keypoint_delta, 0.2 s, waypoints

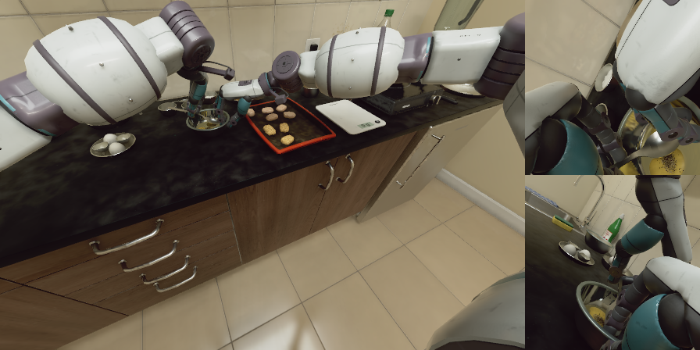R -123 333 573, -42 91 5, -90 -42 11, 1, tips 22 46 153, 30 67 154, 6 68 154. L -228 292 574, -39 92 -4, 8 -1 -100, 5, tips 21 -45 153, 34 -70 155, 9 -70 154. Camera 374, 0 72 69, 100 0 0

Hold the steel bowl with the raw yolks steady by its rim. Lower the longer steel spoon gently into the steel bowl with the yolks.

R500500500495498500503501499t500508497i499495498m500497498 L503511500505502505505502495t500493498i499503499m500504498
